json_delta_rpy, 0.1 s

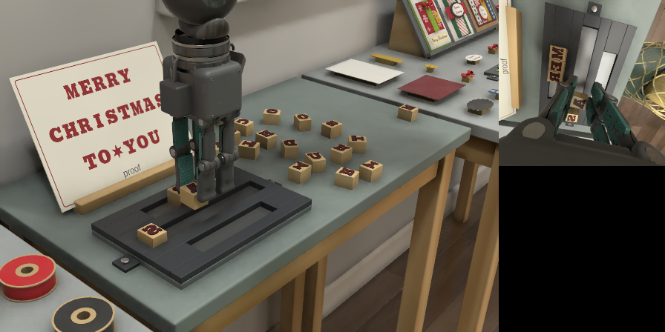R 542 256 832, -1 -1 -100, -94 -34 1, 27. Camera -105 499 1195, 81 -38 -45, -41 -91 2

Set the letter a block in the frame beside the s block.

{"arm": {"position": {"x": -2.6, "y": 10.7, "z": -1.2}, "rotation": {"roll": 0.2, "pitch": 0.2, "yaw": 1.1}, "grip": 0.00}}
